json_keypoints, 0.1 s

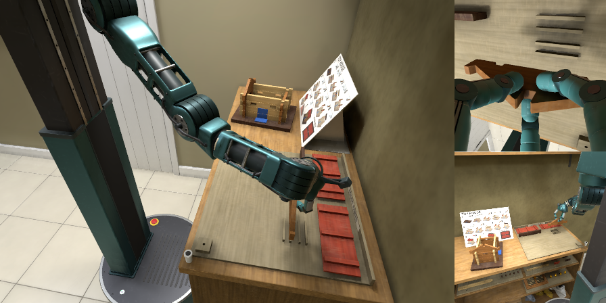R 576 -162 158, 1 35 -94, -51 -81 -30, 16, tips 0 -17 152, 14 8 152, -14 8 150. Base. Camera 481 -676 704, -13 77 -62, 99 17 0
{"arm": {"points": [575.3, -203.4, 270.5, 585.1, -147.1, 163.4, 566.6, -176.3, 152.5], "thumb": [0.0, -16.9, 151.9], "index": [14.1, 8.1, 152.1], "middle": [-14.1, 8.1, 150.3]}, "base": [0.0, 0.0, 0.000]}

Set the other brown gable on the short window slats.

{"arm": {"points": [574.9, -198.8, 274.2, 581.0, -148.5, 164.9, 570.1, -165.7, 158.5], "thumb": [0.0, -14.4, 150.7], "index": [9.6, 5.6, 149.9], "middle": [-7.0, 4.7, 146.9]}, "base": [0.1, 0.0, 0.000]}
